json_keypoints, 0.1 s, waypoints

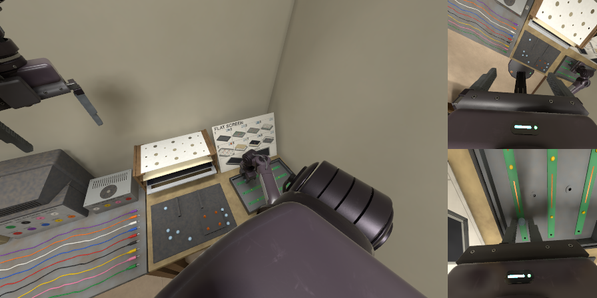R 370 -477 23, 0 0 -100, -93 38 0, 25. L 511 24 604, 0 0 -100, 0 -100 0, 110. Base. Head -43 47. Camera 114 -57 805, 50 -46 -73, -68 -73 0
{"right": {"points": [370.3, -476.8, 143.0, 391.0, -485.5, 23.1, 349.7, -468.6, 23.0]}, "left": {"points": [511.5, 24.1, 724.0, 511.4, -40.6, 603.8, 511.3, 89.4, 604.1]}, "base": [0.0, 0.0, 0.000], "head": [-0.748, 0.821]}

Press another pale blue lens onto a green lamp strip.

{"right": {"points": [373.5, -472.8, 162.9, 392.8, -481.8, 42.7, 351.5, -464.9, 43.2]}, "left": {"points": [511.8, 23.9, 723.7, 511.7, -40.9, 603.7, 511.7, 89.1, 603.8]}, "base": [-0.1, 0.3, 0.000], "head": [-0.746, 0.821]}
